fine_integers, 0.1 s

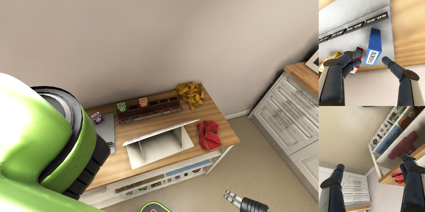R 368 -240 123, 32 17 -93, -1 98 18, 126, tips 0 -75 146, 12 74 147, -12 74 147. L 97 815 106, 41 11 -90, -32 95 -3, 47, tips 0 32 146, 12 -32 146, -12 -32 146. Base. Head 32 52. Camera 94 42 976, 52 33 -79, 53 -85 0
36812,-23965,12274,292,28076,2495,12610,0,-7485,14559,1152,7364,14673,-1151,7365,14673,9689,81494,10604,-4438,26653,574,4711,0,3248,14567,1151,-3174,14638,-1152,-3173,14649,0,0,0,5591,9083

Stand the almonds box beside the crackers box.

36794,-23943,12284,294,28081,2508,12610,0,-7483,14560,1152,7360,14675,-1152,7360,14675,9686,81464,9098,-4444,26663,614,4132,0,2948,14567,1152,-2904,14637,-1151,-2904,14648,11,-9,-2,5576,9083
